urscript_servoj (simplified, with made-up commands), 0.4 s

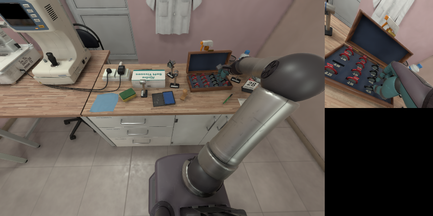R joints 45 33 18 87 22 26 -45, 607 -259 81, 9 0 -100, 99 -8 9, 2, tips 15 34 125, 16 59 126, 6 44 74, -9 40 66, -21 39 60. Torso joints 481. Base. Head -3 54. Camera 14 149 606, 58 -3 -81, -5 -100 0
servoj([0.7845, 0.5676, 0.3083, 1.5176, 0.3798, 0.4461, -0.7836])
rq_move(249)
set_thumb([0.015, 0.034, 0.125])
set_index([0.016, 0.059, 0.126])
set_middle([0.006, 0.044, 0.074])
set_ring([-0.009, 0.040, 0.066])
set_little([-0.021, 0.039, 0.060])
set_torso([0.481])
set_base([0.000, 0.000, 0.0000])
set_head([-0.0519, 0.9497])

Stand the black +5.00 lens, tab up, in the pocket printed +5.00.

servoj([0.8026, 0.5712, 0.3247, 1.5326, 0.3902, 0.4355, -0.8064])
set_middle([0.006, 0.044, 0.073])
set_ring([-0.010, 0.040, 0.065])
set_base([0.000, 0.000, 0.0001])
